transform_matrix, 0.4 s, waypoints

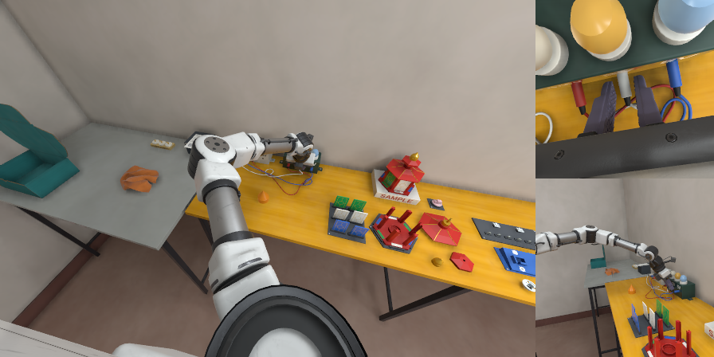R 919 5 45, 45 -4 -89, -8 -100 0, 22. Camera 249 16 653, 67 14 -72, 20 -98 0
matrix: 0.889 -0.079 0.451 0.919 -0.070 -0.997 -0.035 0.005 0.452 -0.001 -0.892 0.045; gripper: 0.022

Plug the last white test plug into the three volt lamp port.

matrix: 0.890 -0.077 0.450 0.899 -0.069 -0.997 -0.035 0.007 0.451 0.000 -0.893 0.087; gripper: 0.027
